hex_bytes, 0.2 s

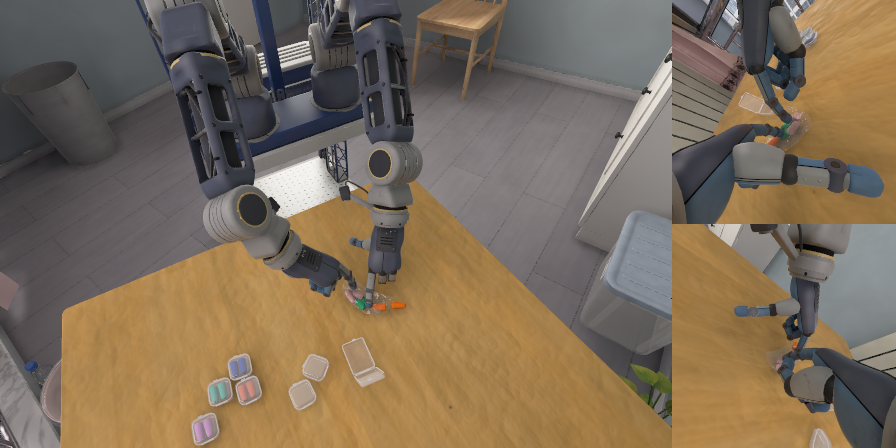R -62 547 334, -4 100 1, 99 4 -17, 0, tips 28 65 79, 24 91 102, 4 34 54, -9 32 50. L 39 573 366, 0 100 2, 16 -2 99, 75, tips 68 23 79, 25 -95 101, 4 -33 54, -9 -32 50. Camera 583, -5 75 66, 100 7 0

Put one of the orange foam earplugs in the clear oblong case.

760855830800800800FFF80080080080080080080080080080080080080080080080080080016F800800800800800800800800800800800800
